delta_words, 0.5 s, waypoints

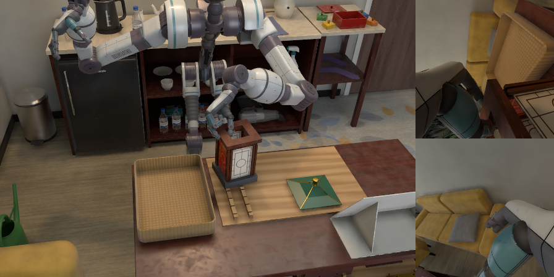R -557 759 1609, 45 58 -68, -90 29 -34, 119, tips 21 -14 152, 30 130 154, 6 130 155. L 76 993 1331, 29 62 -73, 94 -4 33, 17, tips 22 -32 153, 23 -83 154, 9 -56 79. Base. Camera 2015, 1 61 79, 100 -1 0

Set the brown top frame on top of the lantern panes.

R right 0 tipaway 0t500500500 L left 1 down 5 away 1 ccw 1 close 15t499477494i503521494m500500500
